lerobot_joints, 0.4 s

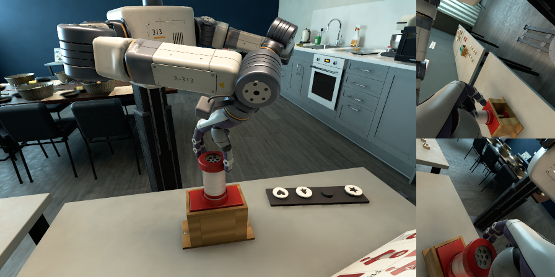R joints 88 23 -98 59 116 -111 -141, 551 -181 238, -1 1 -100, -100 1 1, 76, tips 15 1 124, 24 92 125, 6 92 125, -10 40 66, -21 39 60. L joints 66 42 -62 111 103 -70 -77, 466 51 300, 35 -28 -89, 64 77 0, 39, tips 15 -10 124, 15 -84 125, 6 -44 74, -10 -40 66, -22 -39 60. Torso joints 744. Base. Camera 874 -459 509, -69 56 -46, 66 75 -6
{"right_j1.pos": 87.8, "right_j2.pos": 22.7, "right_j3.pos": -98.3, "right_j4.pos": 58.7, "right_j5.pos": 116.2, "right_j6.pos": -111.3, "right_j7.pos": -141.2, "right_grip.pos": 79, "right_thumb_x.pos": 15.3, "right_thumb_y.pos": 1.4, "right_thumb_z.pos": 124.2, "right_index_x.pos": 23.7, "right_index_y.pos": 92.2, "right_index_z.pos": 125.2, "right_middle_x.pos": 6.3, "right_middle_y.pos": 92.3, "right_middle_z.pos": 125.4, "right_ring_x.pos": -10.1, "right_ring_y.pos": 40.3, "right_ring_z.pos": 65.7, "right_little_x.pos": -21.1, "right_little_y.pos": 39.1, "right_little_z.pos": 59.6, "left_j1.pos": 65.9, "left_j2.pos": 42.5, "left_j3.pos": -62.0, "left_j4.pos": 110.6, "left_j5.pos": 103.3, "left_j6.pos": -70.3, "left_j7.pos": -77.5, "left_grip.pos": 40, "left_thumb_x.pos": 14.6, "left_thumb_y.pos": -9.9, "left_thumb_z.pos": 124.4, "left_index_x.pos": 15.3, "left_index_y.pos": -83.8, "left_index_z.pos": 125.3, "left_middle_x.pos": 6.3, "left_middle_y.pos": -43.5, "left_middle_z.pos": 74.2, "left_ring_x.pos": -10.2, "left_ring_y.pos": -40.4, "left_ring_z.pos": 66.1, "left_little_x.pos": -21.6, "left_little_y.pos": -39.1, "left_little_z.pos": 59.7, "t1.pos": 744.2, "forward.pos": 0.0, "left.pos": 0.0, "turn_left.pos": 0.0}

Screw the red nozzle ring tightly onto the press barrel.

{"right_j1.pos": 92.9, "right_j2.pos": 19.2, "right_j3.pos": -107.2, "right_j4.pos": 63.8, "right_j5.pos": 109.8, "right_j6.pos": -112.8, "right_j7.pos": -162.9, "right_grip.pos": 64, "right_thumb_x.pos": 15.4, "right_thumb_y.pos": 9.6, "right_thumb_z.pos": 124.3, "right_index_x.pos": 23.6, "right_index_y.pos": 83.8, "right_index_z.pos": 125.2, "right_middle_x.pos": 6.3, "right_middle_y.pos": 84.8, "right_middle_z.pos": 125.4, "right_ring_x.pos": -10.1, "right_ring_y.pos": 40.3, "right_ring_z.pos": 65.6, "right_little_x.pos": -21.6, "right_little_y.pos": 39.1, "right_little_z.pos": 60.0, "left_j1.pos": 66.3, "left_j2.pos": 42.4, "left_j3.pos": -61.9, "left_j4.pos": 110.6, "left_j5.pos": 103.7, "left_j6.pos": -70.4, "left_j7.pos": -77.3, "left_grip.pos": 40, "left_thumb_x.pos": 14.7, "left_thumb_y.pos": -9.4, "left_thumb_z.pos": 124.4, "left_index_x.pos": 15.3, "left_index_y.pos": -84.0, "left_index_z.pos": 125.2, "left_middle_x.pos": 6.3, "left_middle_y.pos": -43.6, "left_middle_z.pos": 74.3, "left_ring_x.pos": -10.4, "left_ring_y.pos": -39.8, "left_ring_z.pos": 65.7, "left_little_x.pos": -20.8, "left_little_y.pos": -39.1, "left_little_z.pos": 58.9, "t1.pos": 742.0, "forward.pos": 0.0, "left.pos": 0.0, "turn_left.pos": 0.0}
